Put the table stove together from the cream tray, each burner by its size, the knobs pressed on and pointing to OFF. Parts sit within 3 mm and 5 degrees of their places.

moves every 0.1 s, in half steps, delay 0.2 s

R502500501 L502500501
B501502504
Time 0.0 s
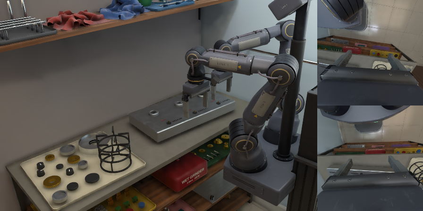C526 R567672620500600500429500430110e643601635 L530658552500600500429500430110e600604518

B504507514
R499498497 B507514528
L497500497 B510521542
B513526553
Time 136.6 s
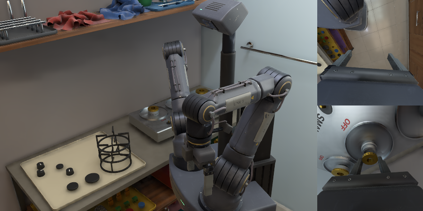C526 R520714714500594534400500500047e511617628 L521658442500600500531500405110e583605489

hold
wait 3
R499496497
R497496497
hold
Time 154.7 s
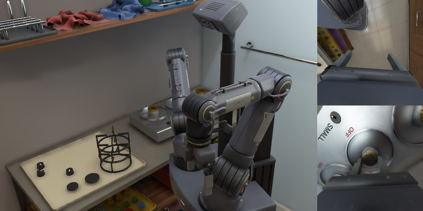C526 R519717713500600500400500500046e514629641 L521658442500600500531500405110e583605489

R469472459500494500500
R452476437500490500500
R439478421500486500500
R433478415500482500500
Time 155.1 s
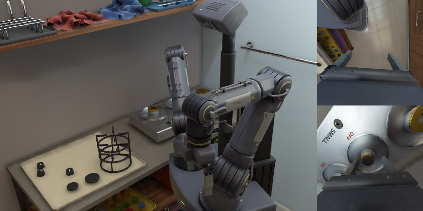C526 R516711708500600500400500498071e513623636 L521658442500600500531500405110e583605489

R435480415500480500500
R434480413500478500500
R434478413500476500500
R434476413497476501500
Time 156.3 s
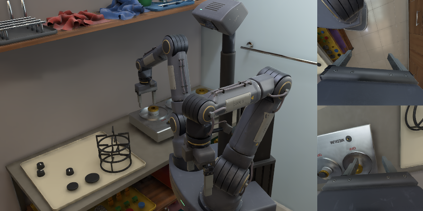C526 R473698654501600500414501448071e513601598 L521658442500600500531500405110e583605489

R433482415500470500500
R434484413498468499500
R434488413498470499500
R433490415499470502500
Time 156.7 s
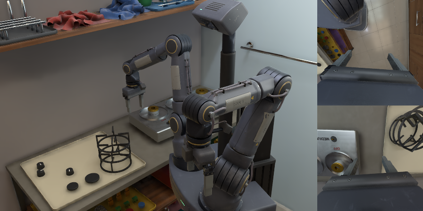C526 R458694635500600501428501431071e516600595 L521658442500600500531500405110e583605489

R434490417499470502500
R433492415497470501500
R433496415498470499500
R432496412500470500500e445528551
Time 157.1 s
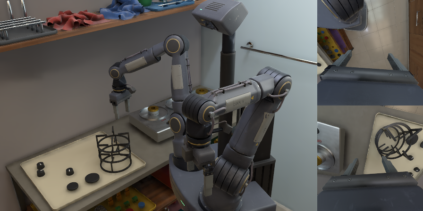C526 R443692616500600501446501416071e513602600 L521658442500600500531500405110e583605489

R433498415499470502500
R433502415499470502500
R432504412500472500500
R432508412500472500500
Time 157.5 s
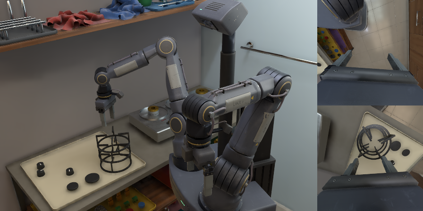C526 R428691597500600500467500406071e501607611 L521658442500600500531500405110e583604489

R435512415499472502500
R437516416499474502500e407552490
R437522416500476500500
R439534421500476500500
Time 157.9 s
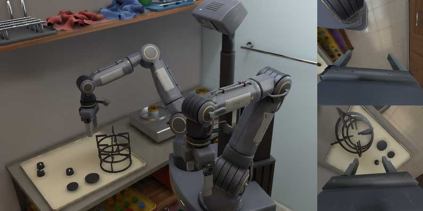C526 R413693578500600500488500401071e481618614 L520658442500600500531500405110e583605489

R441544422499476502500
R448560432499478502500
R458572444499478502500
R469584459499480502500e450558475
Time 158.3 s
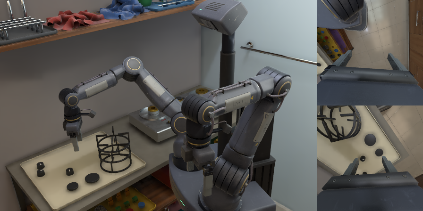C526 R399701560501600500507500400071e461630606 L520658442500600500531500405110e583604489

R478592469499484502500
R486588481499488502500
R493576491499492502500
R498562495
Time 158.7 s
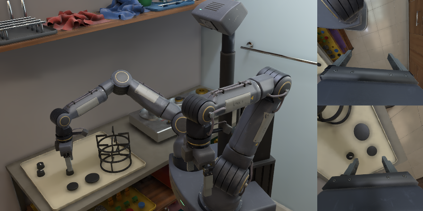C526 R391719550501600500521500402071e449642600 L520658442500600500531500405110e583605489

R501546498
R500538500
R500530500500500500500e491522501
R500516500
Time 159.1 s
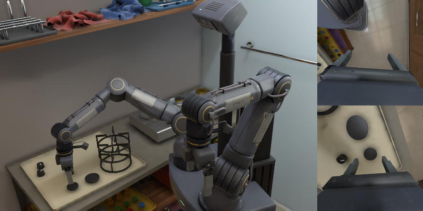C526 R390733549500600500525500403071e445649598 L520658442500600500531500405110e583605489

hold
hold
hold
hold
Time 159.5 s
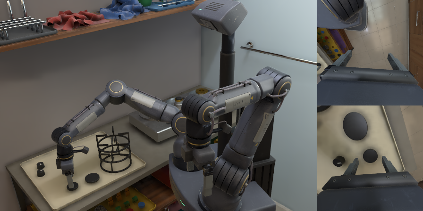C526 R390737549500600500525500403071e444652598 L520658442500600500531500405110e583605489

R504498501
R506498502
hold
hold
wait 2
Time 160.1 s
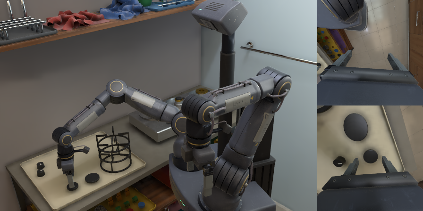C526 R390737549500600500525500403071e444651598 L520658442500600500531500405110e583605489

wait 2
R500510500
R501522498
R501528498
R500528500
R502520501
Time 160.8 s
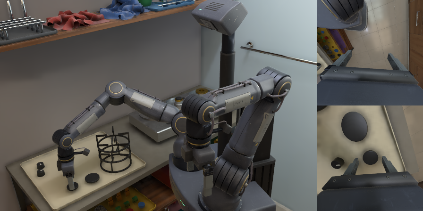C526 R390741549500600500525500403071e444653598 L520658442500600500531500405110e583605489

R502510501
hold
hold
R503498499500500500470
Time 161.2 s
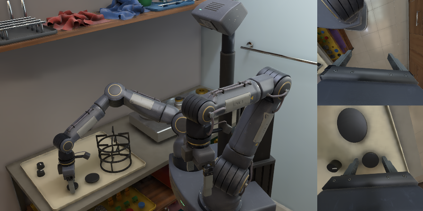C526 R390745549500600500525500403071e443655598 L520658442500600500531500405110e583605489

hold
hold
R502498501
hold
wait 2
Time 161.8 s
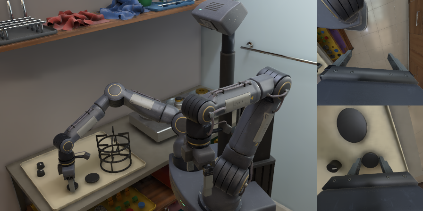C526 R390745549500600500525500403051e443655598 L520658442500600500531500405110e583605489

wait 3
R501480503
R501464507
R499454523499504502500
R497454544500508500500e518480531
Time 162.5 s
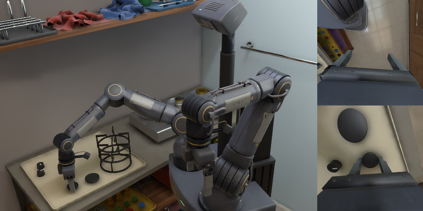C526 R390744549500600500525500403050e443654598 L520658442500600500531500405110e583605489

R498456568500512500500
R498462590500516500500
R505466601500520500500
R509470601500522500500
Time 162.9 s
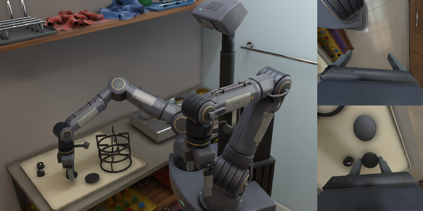C526 R389734558500600500519500402050e447649604 L520658442500600500531500405110e583604489

R514470598500524500500e541478547
R520468599500526500500e544478546
R526468597500526500500e548472541
R530466596500528500500e550468535
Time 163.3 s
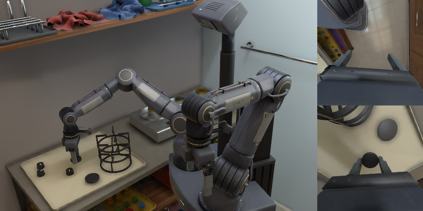C526 R391728580500600500503500400050e456643615 L520658442500600500531500405110e583605489

R535466594501528498500e552468532
R540466594501528498500e554468526
R544466589500530500500e556468522
R547468588502530501500
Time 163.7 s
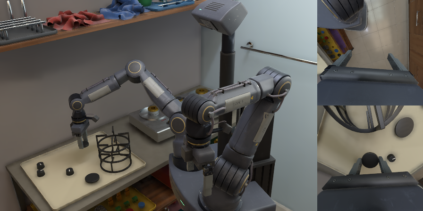C526 R397721602500600500482500402050e468636623 L520658442500600500531500405110e583604489

R550468589502530501500
R554472586500530500500
R557472588500532500500
R559476584500530500500
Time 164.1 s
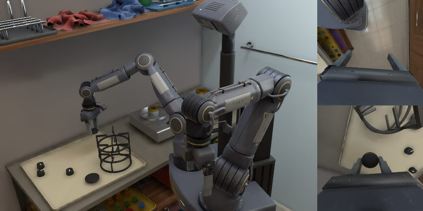C526 R406714622500600500460500408050e480629627 L520658442500600500531500405110e583605489

R561478583500530500500
R562482581501530498500e543482505
R568484582501530498500e542484504
R570486578500530500500e539484499
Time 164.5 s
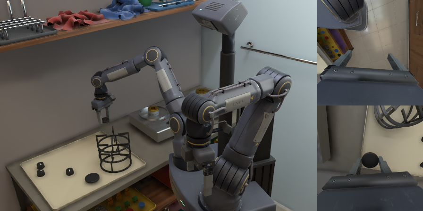C526 R419709641500600500440499420050e491622628 L520658442500600500531500405110e583605489

R573488575500528500500
R577490572500528500500
R582494570500528500500
R583496566502526501500
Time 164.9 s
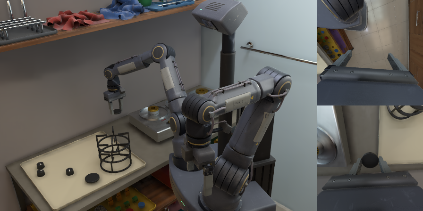C526 R434707658500600500424500435050e500619628 L521658442500600500531500405110e583605489

R586498560503522499500
R590498554501522498500
R590502545500520500500e529494499
R589506540500518500500
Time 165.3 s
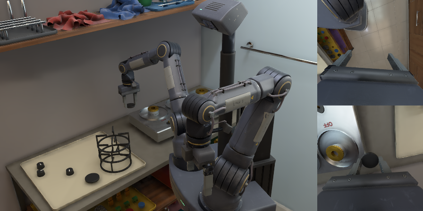C526 R452706673500600500412500452050e506616626 L521658442500600500531500405110e583605489

R582510533500514500500
R569512526501510498500
R555516518501506498500
R541518510
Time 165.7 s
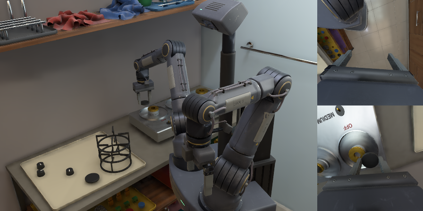C526 R471708682500600500407500464050e512614625 L521658442500600500531500405110e583605489

R528518505
R514516502
hold
R501500498
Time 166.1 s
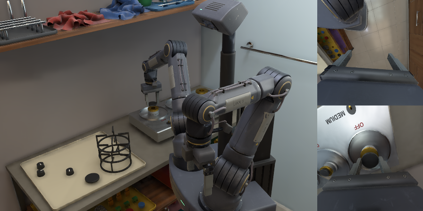C526 R480712686500600500406500467050e514615626 L521658442500600500531500405110e583605489

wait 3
R499498497
hold
R499498497
hold
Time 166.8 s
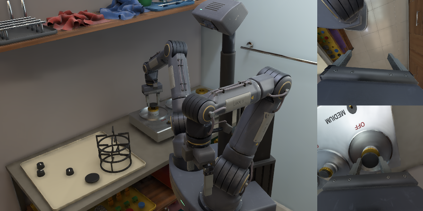C526 R481714686501600500406501467050e514615627 L521658442500600500531500405110e583605489

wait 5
R501498498
R501502496
R500506496
R499508497
R501508498
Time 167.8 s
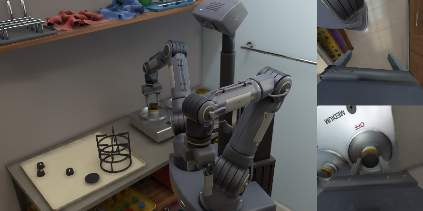C526 R481714685501600500406501467050e514615627 L521658442500600500531500405110e583605489

R501508498
R501508498
R501506498
R501502498
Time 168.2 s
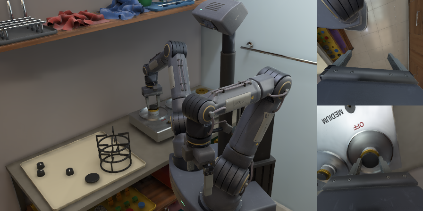C526 R481717685501600500406500467050e513616628 L521658442500600500531500405110e583605489

hold
R501500498500500500500
hold
R501500498500500500512
hold
R501498498
hold
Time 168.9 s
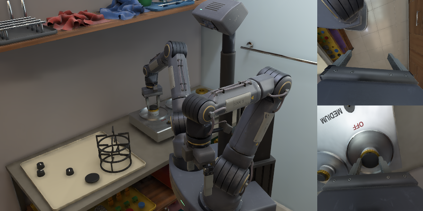C526 R481717685500600500406500467050e513616628 L521658442500600500531500405110e583605489

R503498499
hold
hold
R501496498500500500525
R499484497
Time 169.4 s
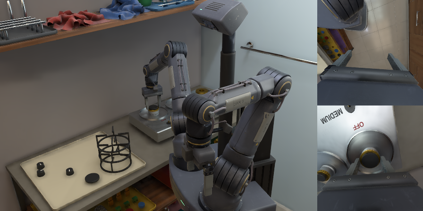C526 R481717685500600500406500467062e514616628 L521658442500600500531500405110e583605489

R497470492
R488468476502498501500
R477472456
R462474433502494501500
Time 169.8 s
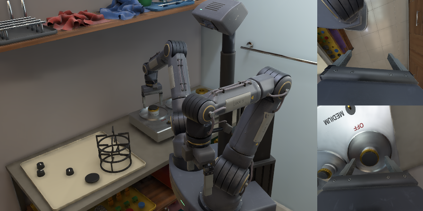C526 R480713684500600500406500467087e513615626 L521658442500600500531500405110e583605489

R453476414504492501500
R447476407506490502500
R448472406506488502500
R448470406506486502500
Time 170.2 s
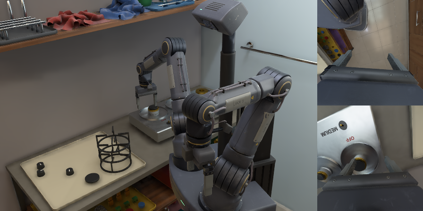C526 R472708669499600502407500462087e511608616 L521658442500600500531500405110e583605489

R449470408505486504500
R447470407505486504500
R449470408505486504500
R449470408505486504500e505486450
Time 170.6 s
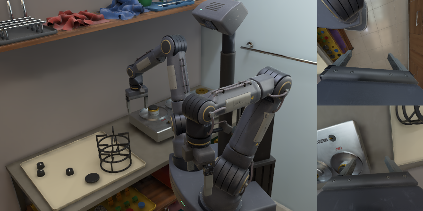C526 R460702649496600507412500453087e511602602 L521658442500600500531500405110e583605489

R448472406505484504500
R449478406505484504500
R448480406507484505500
R449482408507486505500
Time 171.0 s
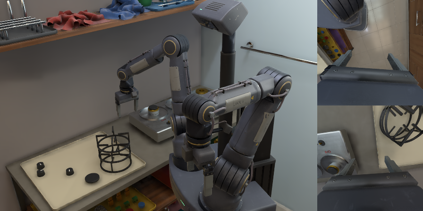C526 R448696628493599511418500443087e512599591 L521658442500600500531500405110e583604489

R448484406504484506500
R449490406504484506500
R452492411505484504500
R455492419503486503500e456554640
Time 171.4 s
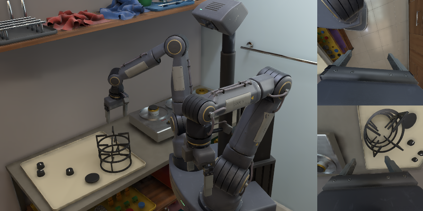C526 R437693608487598515425500434087e514599591 L521658442500600500531500405110e583604489

R455494426502488505500e435564625
R454500421504488506500e414560575
R452504411506488507500e401554538
R450508404504486506500e394550511
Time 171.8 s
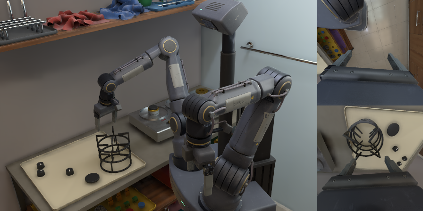C526 R427691590483597516432500426087e504609615 L521658442500600500531500405110e583605489

R450514404504486506500e393548492
R455522415504488506500e405542479
R460532428502488505500e420538474
R470544447502490505500e438536477
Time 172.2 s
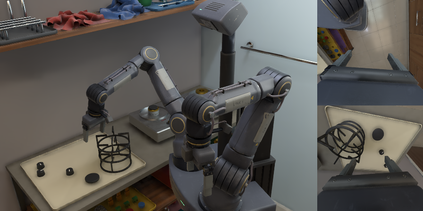C526 R416694570477596518440501420087e481620618 L520658442500600500531500405110e583605489

R480562468502492505500e453536488
R486578486500492504500e462536498
R494590500500492504500e468538504
R501596509501492503500e471540508
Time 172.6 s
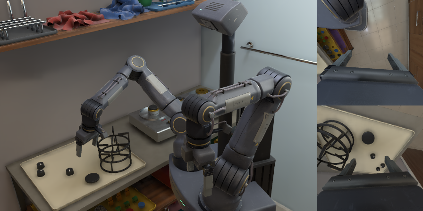C526 R409706560473595518445501416087e466629613 L520658442500600500531500405110e583605489

R504588512e475538507
R504572510499498502500e479534504
R505556509e483528504
R504542506e486524503
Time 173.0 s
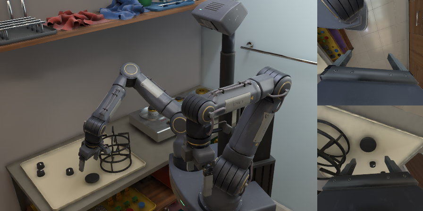C526 R408726561471594518449500414087e459638614 L520658442500600500531500405110e583605489

R503534503
R503524503
hold
hold
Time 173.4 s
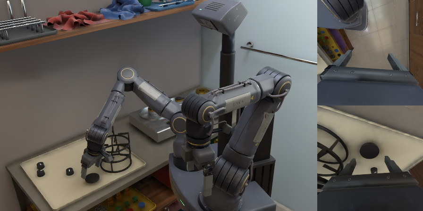C526 R409736563471594517449500414087e456643615 L520658442500600500531500405110e583604489

R503498499
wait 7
R502498501
hold
hold
R502508501
R502520501
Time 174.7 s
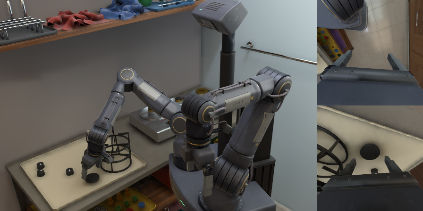C526 R409737563471594517449500414087e455644615 L520658442500600500531500405110e583604489

R502528501
R502528501
R500520500
R501510498
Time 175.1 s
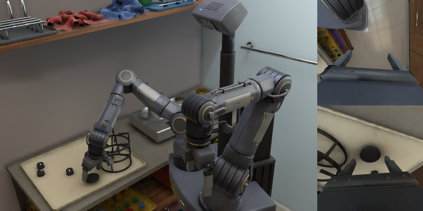C526 R409741563471594517449500414087e454646615 L520658442500600500531500405110e583604489

hold
hold
R502498501500500500469
hold
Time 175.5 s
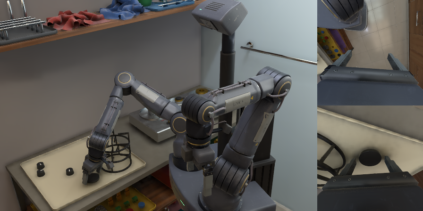C526 R409744563471594517449500414087e453648614 L520658442500600500531500405110e583604489

hold
hold
hold
hold
hold
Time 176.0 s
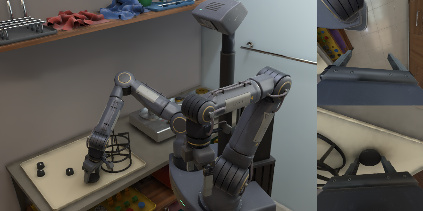C526 R409744563471594517449500414066e453648614 L520658442500600500531500405110e583604489

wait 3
R503476499
R501452498e516476504
R498426495e523464503
R494402493e530452499
R495388491500502500500e534446496
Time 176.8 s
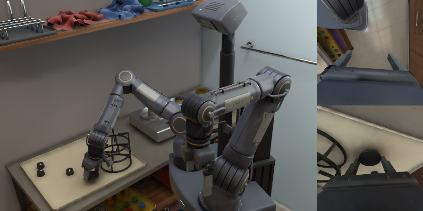C526 R409739563471594517449500414066e454645615 L520658442500600500531500405110e583604489

R496384494e536448495
R501390503500506500500e540450497
R510402513500508500500e543454500
R521416528502510501500e553454508
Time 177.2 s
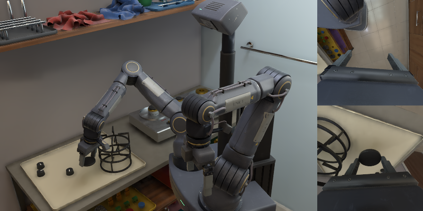C526 R407716561471594517449500414066e462634614 L520658442500600500531500405110e583604489

R533430541502512501500e566454514
R551444561500512500500e588448518
R563454575500514500500e609440514
R566466578500514500500
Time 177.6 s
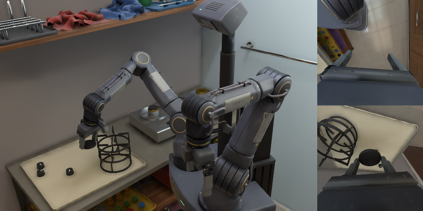C526 R411698567472594520442500418066e474624616 L520658442500600500531500405110e583605489

R561478572500514500500
R559484567500514500500
R557490562501512498500
R552492558503512499500e589446355
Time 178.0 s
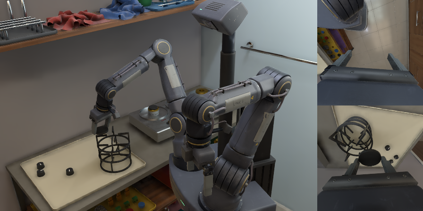C526 R424691583474594522434500425066e499610615 L520658442500600500531500405110e583604489

R551490561502514501500
R563490575499516502500
R574492588500518500500
R581494593500520500500
